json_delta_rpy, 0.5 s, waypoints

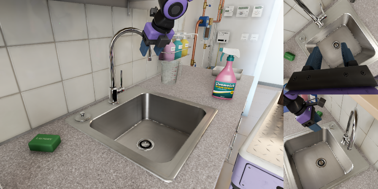R 337 -656 1196, -14 -56 -82, -95 30 -4, 52. Camera 821 -221 1298, -65 -64 -40, -71 71 1

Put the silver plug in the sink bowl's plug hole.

{"arm": {"position": {"x": 104.6, "y": -65.2, "z": -91.6}, "rotation": {"roll": -1.9, "pitch": 1.6, "yaw": 35.0}}}
